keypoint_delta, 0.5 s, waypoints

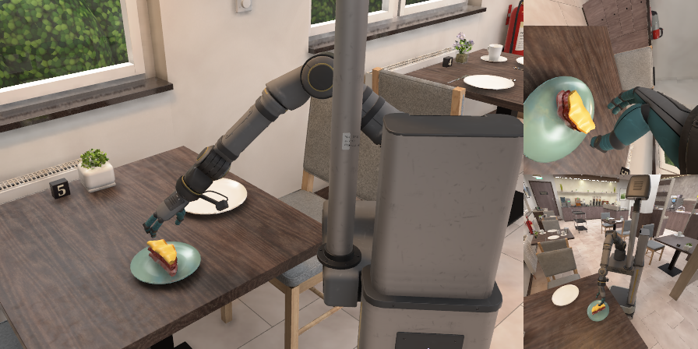R -248 684 1063, -27 86 43, -80 5 -60, 55, tips 13 6 104, 18 73 106, 3 73 105. Camera 806, -1 46 89, 100 2 0

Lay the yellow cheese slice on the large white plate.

R493512502482500496491493498t499500501i500500500m500500501
